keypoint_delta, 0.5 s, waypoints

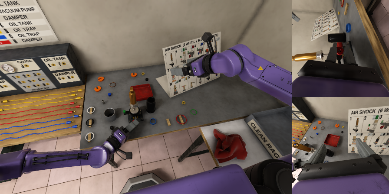R 157 363 440, -48 62 62, 79 0 61, 94. L -54 594 277, 62 21 75, -25 97 -5, 24. Base. Camera 651, 0 80 60, 100 0 0

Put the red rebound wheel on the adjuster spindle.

R500500500 L507502506502490501497509500 B500500500
